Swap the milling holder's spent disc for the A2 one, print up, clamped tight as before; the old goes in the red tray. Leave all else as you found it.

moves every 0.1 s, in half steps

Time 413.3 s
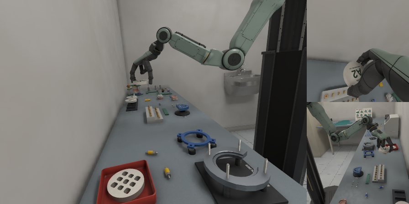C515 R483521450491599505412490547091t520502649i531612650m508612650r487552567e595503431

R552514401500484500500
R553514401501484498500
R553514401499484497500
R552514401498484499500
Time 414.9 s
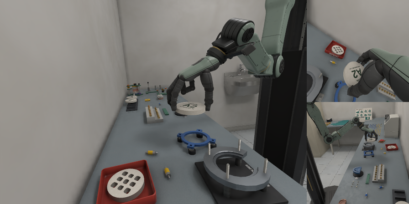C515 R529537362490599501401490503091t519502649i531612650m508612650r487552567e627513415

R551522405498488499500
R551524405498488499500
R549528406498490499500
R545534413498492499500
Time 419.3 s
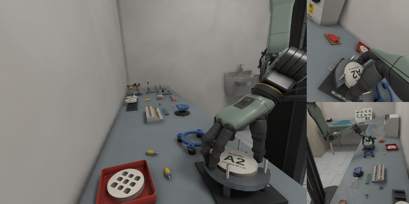C515 R546562329492600498401491491109t520493649i531620650m508622650r487549579e629513408

R500462500t500497499i500502500m501500500
R500450500t500494499i500505500m500504500
R500448504
R491456527501498498500
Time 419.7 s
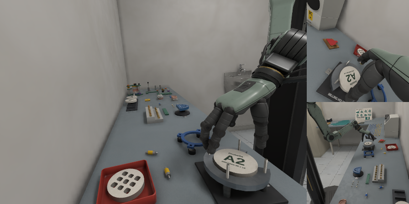C515 R546551329492600498401492491115t520488647i531625649m508625650r487549579e629512407

R484468553501496498500
R479482578502494497500
R476490592502492497500
R474496595500490496500
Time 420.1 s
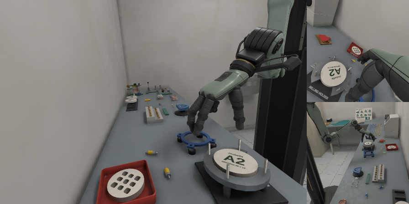C515 R541547347495600498401494485115t520487647i531625649m508625650r487549579e631514415

R474500595502490497500
R475508594502490497500
R476516592503490495500
R477538581502492497500
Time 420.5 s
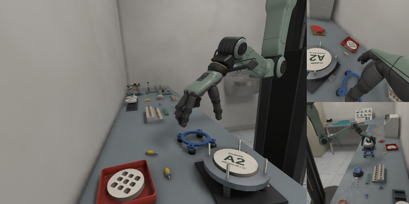C515 R536550368498600499403498477115t520487647i531625649m508625650r487549579e636515423

R481560565502494497500
R489566540504494498500
R496562516
R500542504
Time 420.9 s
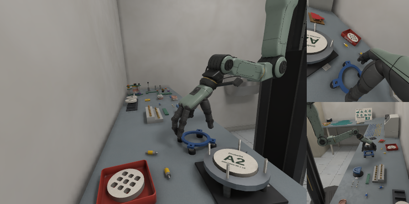C515 R534564376501600500403501474115t520487647i531625649m508625650r487549579e638515425

R502520501500500500500
hold
R500500500
hold
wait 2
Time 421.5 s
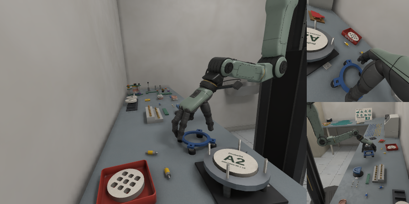C515 R534565376500600500403500474115t520487647i531625649m508625650r487549579e639515426

hold
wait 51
R500508500
R500518500
R500526500
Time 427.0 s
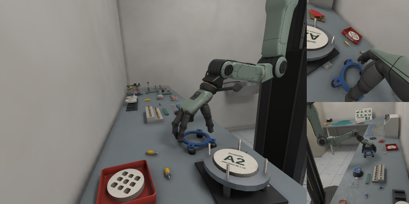C515 R534568376500600500403500474115t520487647i531625649m508625650r487549579e639515426

R500526500t500507502i500495501m500499500
R502516501499500502500t500510502i500492501m500495500
R503506502t500509501m500492500
Rt500501500i500495500m500491500
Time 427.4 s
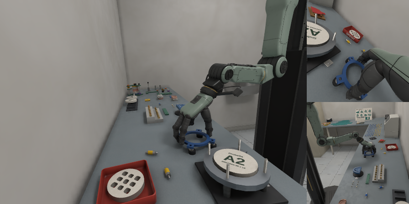C515 R534571376500600500404500474106t520494649i531619650m508620650r487549579e640515426

Rt500508502i499495501m500498500r500500499
Rt500521503i499491502m500495500r500500496
Rt501533503i499488503m500492501
Rt501529502i499485503m500490501r500500496
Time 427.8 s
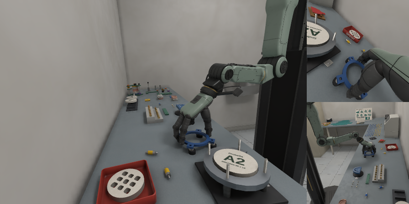C515 R534571376500600500403500474103t519497650i531620650m508620650r487549576e640515426

Rt502529501i499482502m500487500r500500497
Rt502527501m500486500r500500497
R500498500r500501497
R500484500t502529501r500501497
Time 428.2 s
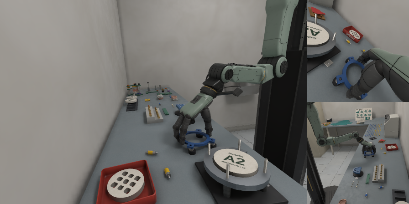C515 R534570376500600500403500474103t519496649i531618650m508618650r487549572e640515426

R500466500
R502448497i498484502m500488500r500501497
R502434492500504500500
R506424473500506500500
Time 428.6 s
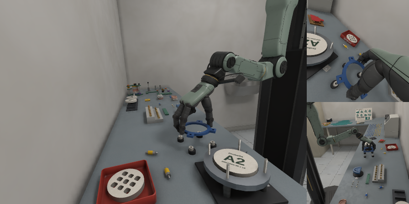C515 R535558374499600499403499476103t520496649i531618650m508618650r487550569e639515426

R511422451501508498500r500501498
R516444426501510498500
R522472409501510498500
R525490399500508500500
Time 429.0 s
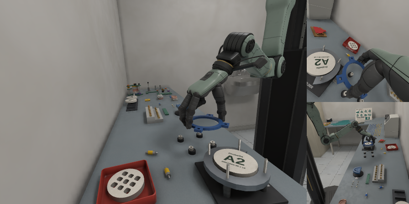C515 R539548357500600500401500483103t520496649i531618650m508618650r487551567e633515420

R524496396500508500500
R526500397500510500500
R524502401498508499500
R520508415498506499500
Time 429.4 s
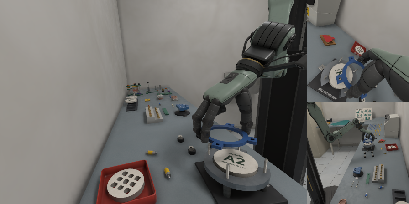C515 R544548335500600500401500490103t520497649i531618650m508618650r487551567e627512409

R516514435
R510514466
R503510490498500499500
R500504500
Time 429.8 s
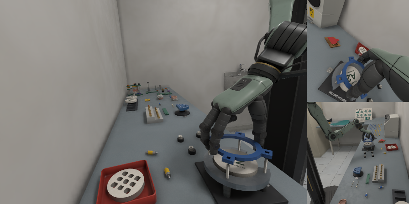C515 R546551328500600500400500491103t520497649i531618650m508618650r487551567e625511404

hold
hold
hold
R502502501
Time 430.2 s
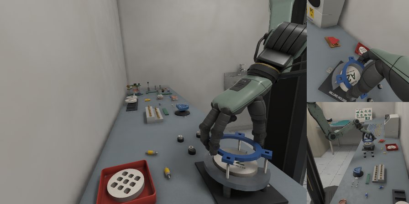C515 R546551328500600500400500491103t520497649i531618650m508618650r487551567e626511404

R502506501502502501500
R502508501
R500508500
R500510500t500529501i499483502
